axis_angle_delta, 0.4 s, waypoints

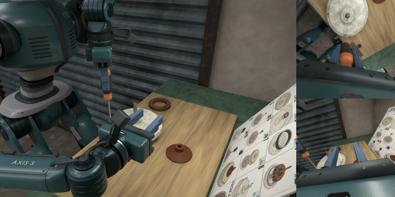R 541 -91 1022, -1 100 0, 100 1 0, 44. L 351 -24 1039, 0 0 -100, 62 -78 0, 29. Base. Camera 759 -464 1318, -44 75 -49, 86 51 0

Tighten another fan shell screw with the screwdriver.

right position: 0.0 0.0 0.0; rotation: -0.11 -0.18 -0.98 0.2
left position: 0.0 0.0 0.0; rotation: -0.01 0.00 1.00 12.4; gripper: 0.0
base: 0.0 0.0 0.0
